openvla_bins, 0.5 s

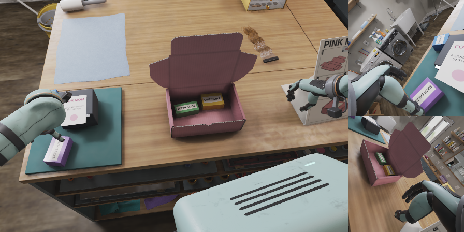R 364 -39 707, -1 53 85, -54 -72 45, 30, tips 13 18 104, 18 61 105, 4 60 105. L -372 64 695, 5 54 84, 99 5 -10, 77, tips 13 5 105, 18 -84 105, 3 -84 105. Base. Camera 1606, 1 -54 -84

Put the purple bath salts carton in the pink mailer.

128 128 128 128 128 128 95 128 128 128 128 128 128 128 128 128 129 154 170 127 128 126 242 128 128 128 128 128 128 128 128 128 128 128 128
